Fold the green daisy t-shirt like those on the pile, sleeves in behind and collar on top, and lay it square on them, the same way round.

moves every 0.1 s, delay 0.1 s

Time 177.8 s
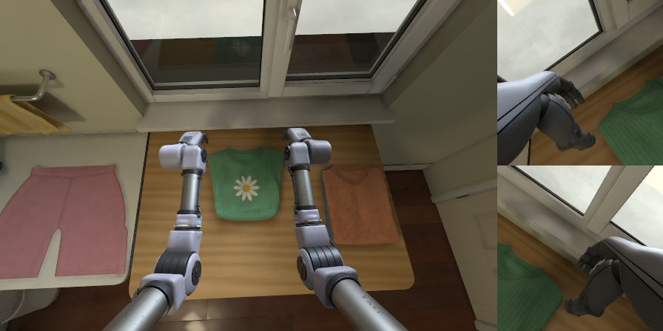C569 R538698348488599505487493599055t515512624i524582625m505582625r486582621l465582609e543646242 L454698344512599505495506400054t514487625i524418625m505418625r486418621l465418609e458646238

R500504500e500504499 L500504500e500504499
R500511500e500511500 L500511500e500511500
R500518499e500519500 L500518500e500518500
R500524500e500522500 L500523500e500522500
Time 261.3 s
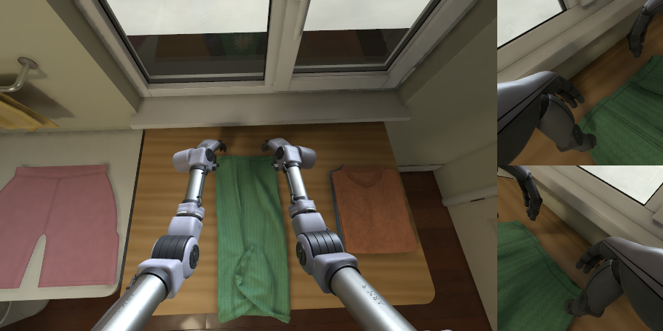C569 R521717345480598497461494592057t515511624i524582625m505583625r486583622l464584610e542642250 L469718344521598499473505404057t515490624i524417626m505417625r486417622l464417610e457642247

R499506501499505499500 L503507502
R499501501 L501502501
R500500500500500500500
hold
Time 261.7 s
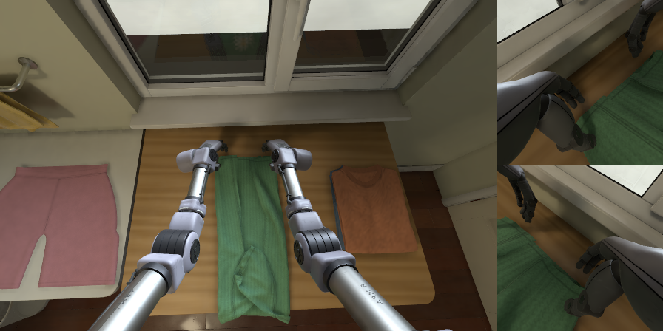C569 R521720346480598498467496594057t515511624i524582625m505583625r486583622l464584610e541641251 L470720345520598499473504404057t515490624i524417626m505417625r486417622l464417610e457640250

R501500500
hold
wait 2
L499500500
hold
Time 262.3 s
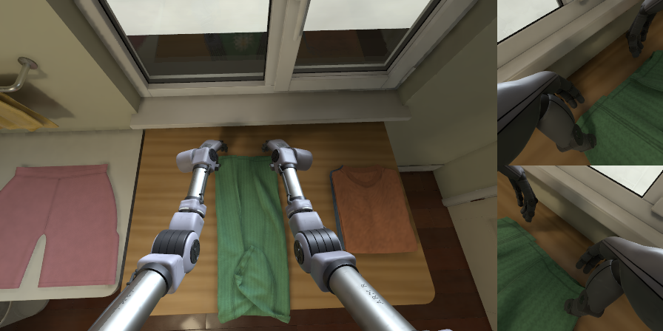C569 R521720346480598498467495594057t515511624i524582625m505583625r486583622l464584610e541641251 L470720345520598499473504404057t515490624i524417626m505417625r486417622l464417610e457640250

hold
hold
R500502500 L500502500
R501506500 L499506500
R501509500 L499509500
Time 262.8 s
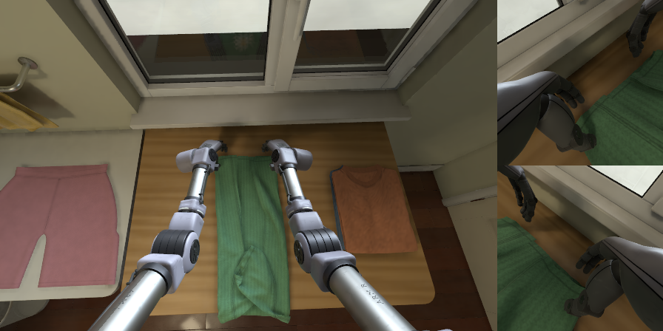C569 R521720346480598498467495594057t515511624i524582625m505583625r486583622l464584610e541641251 L470720345520598499473504404057t515490624i524417626m505417625r486417622l464417610e457640250

R501510500 L499510500
R500508500 L500508500
R500506500 L500506500
L500504500
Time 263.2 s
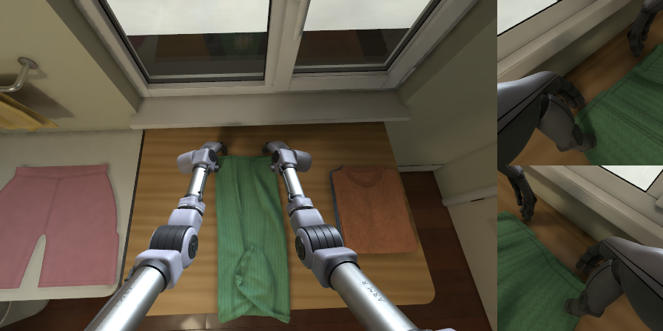C569 R522723346480598498467495594057t515511624i524582625m505583625r486583622l464584610e542640254 L469724345520598499473504404057t515490624i524417626m505417625r486417622l464417610e456638253

L500504499
Lt499498500
hold
Rt499502500 Lt498497500
